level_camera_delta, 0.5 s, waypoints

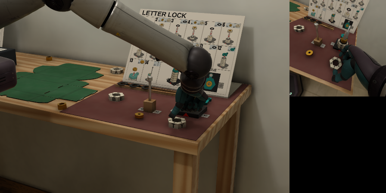R 95 427 1102, -33 93 17, 46 0 89, 35, tips 15 13 111, 15 81 111, 6 44 74, -10 40 66, -22 39 59. Base. Camera 465, 0 32 95, 100 -1 0

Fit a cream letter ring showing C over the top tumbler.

R500520510500500500499i500500500m500500500r500500500l500500500 B500500500
